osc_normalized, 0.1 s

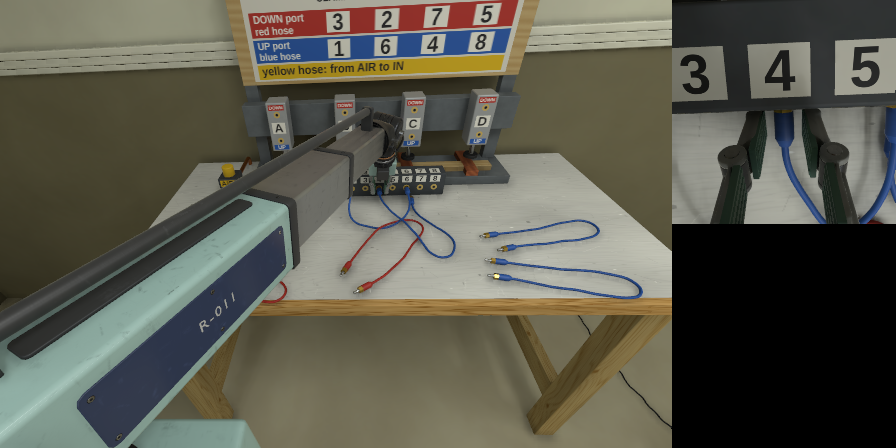R 846 -328 44, 33 -1 -95, -1 -100 0, 27. Base. Camera 27 -236 563, 78 4 -62, 2 -100 -5

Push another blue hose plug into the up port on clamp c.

[-0.006, 0.001, 0.016, 0.000, 0.000, 0.000, 0.44, 0.000, 0.000, 0.000]
